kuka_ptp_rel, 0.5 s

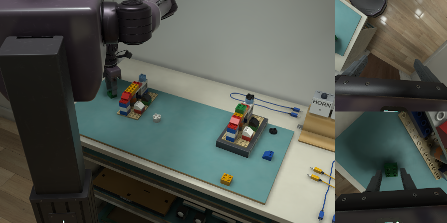R joints 80 20 -115 78 -60 -4 28, 487 -104 48, 0 0 -100, -86 -51 0, 43. L joints -12 138 20 106 -75 45 126, 432 353 455, 0 0 -100, 0 100 0, 110. Torso joints 837. Base. Camera -922 -262 991, 80 -5 -60, -5 -100 1

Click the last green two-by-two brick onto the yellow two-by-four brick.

R: PTP_REL {A1 -0.76, A2 -1.45, A3 -2.04, A4 -2.10, A5 2.09, A6 0.79, A7 -0.62}
R: GRIP(3.0)
L: PTP_REL {A1 0.01, A2 -0.05, A3 -0.01, A4 0.05, A5 0.02, A6 -0.05, A7 0.03}
